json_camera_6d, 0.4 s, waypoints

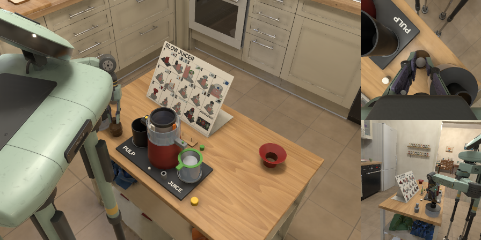R -292 -8 1451, 2 91 41, -100 4 -3, 21. Base. Camera 1100, -1 -72 -70
{"arm": {"position": [-0.292, -0.008, 1.451], "rotation": [0.041, 0.404, -0.914, -0.999, 0.039, -0.028], "gripper": 0.021}, "base": [0.000, 0.000, 0.000]}

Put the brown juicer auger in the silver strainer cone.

{"arm": {"position": [-0.270, -0.085, 1.359], "rotation": [0.108, 0.400, -0.910, -0.993, 0.089, -0.078], "gripper": 0.015}, "base": [0.000, 0.000, 0.000]}
